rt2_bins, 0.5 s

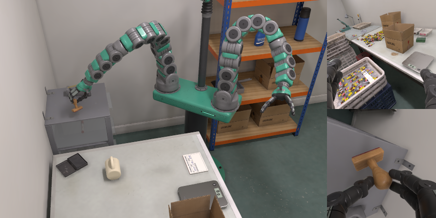R 616 -533 237, 36 -49 -80, 80 -28 53, 22, tips 0 -19 145, 12 20 146, -12 20 146. L 327 570 368, 94 12 -31, 3 -96 -27, 126, tips 0 75 145, 12 -74 147, -12 -74 147. Camera 1740 716 1360, -70 -40 -60, -49 87 -1

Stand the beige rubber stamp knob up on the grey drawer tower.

0 65 85 120 68 145 126 241 128 128 128 128 128 128 128 128 128 128 128 128 128 128 128 0 128 128 128 128 128 128 128 128 128
